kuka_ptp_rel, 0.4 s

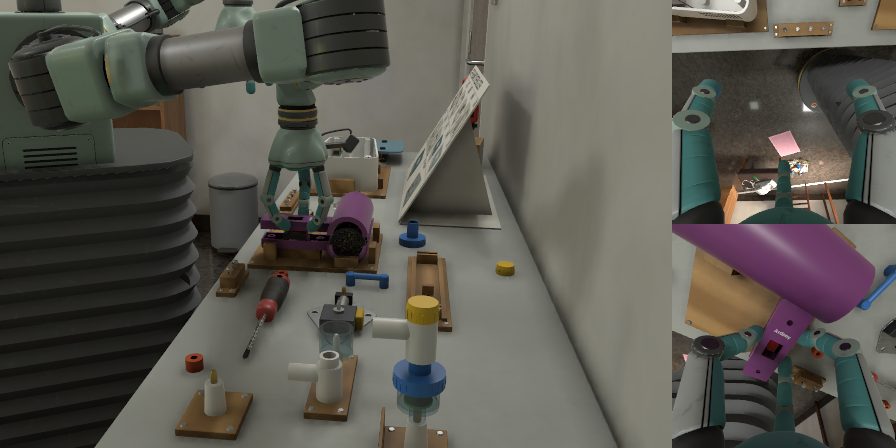R joints 104 41 -106 132 -115 94 -1, 372 -163 72, 1 0 -100, -47 -88 -1, 39, tips 0 -34 147, 20 13 147, -21 13 146. L joints 112 52 -82 120 -114 132 -67, 382 243 244, 0 0 -100, 0 -100 0, 142, tips 0 82 147, 71 -41 147, -71 -41 147. Torso joints 277. Base. Camera 47 -1136 396, 35 88 -31, 93 -37 1

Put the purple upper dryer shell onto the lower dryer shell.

R: PTP_REL {A1 -0.42, A2 0.13, A3 -0.29, A4 -0.02, A5 -0.51, A6 -0.26, A7 0.04}
R: GRIP(24.1)
